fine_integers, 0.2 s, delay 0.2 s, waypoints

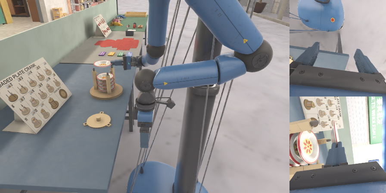R 371 -448 219, 97 25 0, 0 0 100, 3. L 115 215 190, 0 0 -100, 0 100 0, 94. Base. Camera 90 778 681, 4 -86 -50, -100 -6 1
37074,-44787,21916,10841,13944,13898,302,11461,21524,19012,7,-31414,11,9400,0,0,0

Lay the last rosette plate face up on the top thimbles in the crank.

36562,-45268,20886,10818,13900,13897,0,11454,21575,18996,-34,-31426,-23,9400,28,43,-5
